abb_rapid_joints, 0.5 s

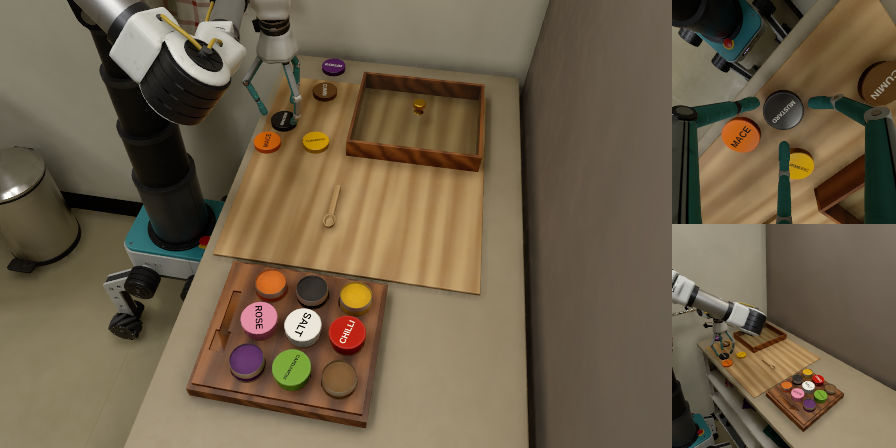R joints 58 27 -103 123 51 -85 88, 342 13 46, 0 0 -100, 97 24 0, 70, tips 0 -41 199, 35 20 200, -36 21 200. Torso joints 518. Base. Camera 650 -950 870, -12 62 -78, 98 19 -1
MoveAbsJ [57.7,26.7,-102.7,123.0,50.6,-85.0,87.8], vmax, fine, tool0;
g_MoveTo 69.6;
Set_thumb [0.0,-41.4,199.2];
Set_index [35.5,20.4,199.5];
Set_middle [-35.6,21.0,199.8];
Set_torso [518.3];
Set_base [0.0,0.0,0.0];

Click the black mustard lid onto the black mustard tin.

MoveAbsJ [57.5,27.0,-102.8,123.0,50.3,-84.6,87.6], vmax, fine, tool0;
g_MoveTo 70.0;
Set_thumb [0.0,-40.9,199.3];
Set_index [35.8,20.4,199.6];
Set_middle [-35.8,21.3,199.8];
Set_base [0.1,0.1,0.0];
